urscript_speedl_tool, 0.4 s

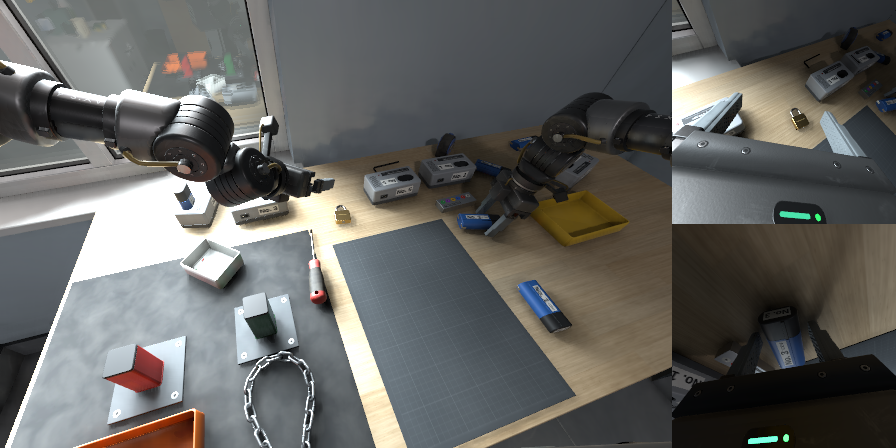R 382 519 476, -24 97 1, -3 0 -100, 65. L -67 374 477, 35 57 75, 91 1 -42, 110. Base. Head -2 48. Camera 535, 0 74 67, 100 0 0

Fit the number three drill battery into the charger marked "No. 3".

speedl(in_tool([0.001, 0.002, 0.001, 0.00, 0.00, 0.00]), a=5) # right
rq_move(203) # right
speedl(in_tool([0.000, 0.000, 0.000, 0.00, 0.00, 0.00]), a=5) # left
rq_move(0) # left
set_base([0.000, 0.000, 0.000])
set_head([0.00, 0.00])
